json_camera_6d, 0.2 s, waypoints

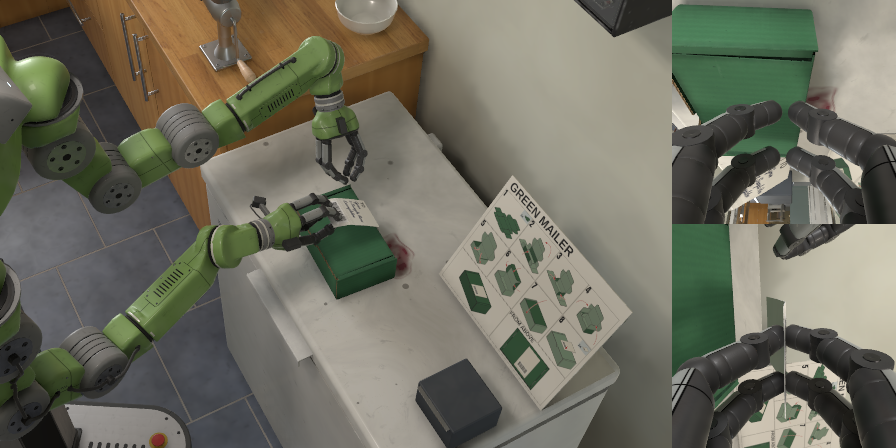R -12 -18 1864, 81 -25 54, 23 -71 -67, 0, tips 18 -4 146, 18 7 146, -18 6 146, -18 -5 145. L 19 -104 1964, 20 89 41, 90 -33 29, 3, tips 19 10 146, 18 -9 147, -18 -10 147, -18 10 147. Base. Camera 1623, 2 -62 -79
{"right": {"position": [-0.012, -0.018, 1.864], "rotation": [-0.545, -0.664, 0.511, 0.233, -0.706, -0.669], "gripper": 0.000, "thumb": [0.018, -0.004, 0.146], "index": [0.018, 0.007, 0.146], "middle": [-0.018, 0.006, 0.146], "ring": [-0.018, -0.005, 0.145]}, "left": {"position": [0.019, -0.104, 1.964], "rotation": [-0.390, -0.309, 0.868, 0.899, -0.332, 0.286], "gripper": 0.003, "thumb": [0.019, 0.010, 0.146], "index": [0.018, -0.009, 0.147], "middle": [-0.018, -0.010, 0.147], "ring": [-0.018, 0.010, 0.147]}, "base": [0.000, 0.000, 0.000]}

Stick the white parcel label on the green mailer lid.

{"right": {"position": [-0.008, 0.010, 1.899], "rotation": [-0.545, -0.666, 0.509, 0.306, -0.723, -0.619], "gripper": 0.000, "thumb": [0.018, 0.007, 0.140], "index": [0.018, -0.011, 0.138], "middle": [-0.018, -0.008, 0.138], "ring": [-0.018, 0.007, 0.139]}, "left": {"position": [0.020, -0.104, 1.965], "rotation": [-0.382, -0.320, 0.867, 0.903, -0.329, 0.276], "gripper": 0.004, "thumb": [0.019, 0.010, 0.147], "index": [0.018, -0.010, 0.147], "middle": [-0.018, -0.010, 0.147], "ring": [-0.018, 0.011, 0.147]}, "base": [0.000, 0.000, 0.000]}
